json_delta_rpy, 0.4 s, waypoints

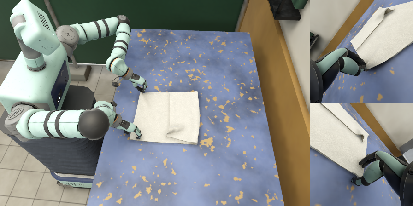R 432 -110 14, 7 -2 -100, 96 -26 8, 43, tips 12 12 104, 18 67 106, 3 67 105. L 448 133 40, 7 0 -100, -100 0 -7, 0, tips 14 -39 102, 18 -47 105, 4 -40 101. Base. Camera 612 -588 979, -8 56 -82, 100 8 -4

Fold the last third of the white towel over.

{"right": {"position": {"x": 0.5, "y": -0.4, "z": -3.0}, "rotation": {"roll": -0.1, "pitch": -0.1, "yaw": -0.5}, "grip": 0.00, "thumb": {"thumb_x": 3.7, "thumb_y": 37.8, "thumb_z": -11.7}, "index": {"index_x": -1.0, "index_y": -25.0, "index_z": -7.1}, "middle": {"middle_x": 0.7, "middle_y": -15.6, "middle_z": -4.0}}, "left": {"position": {"x": 0.5, "y": -0.3, "z": -0.7}, "rotation": {"roll": -0.1, "pitch": 0.5, "yaw": -0.5}, "thumb": {"thumb_x": 4.7, "thumb_y": -29.9, "thumb_z": -20.2}, "index": {"index_x": -2.2, "index_y": 24.5, "index_z": -13.3}, "middle": {"middle_x": 0.2, "middle_y": 3.3, "middle_z": -2.1}}}
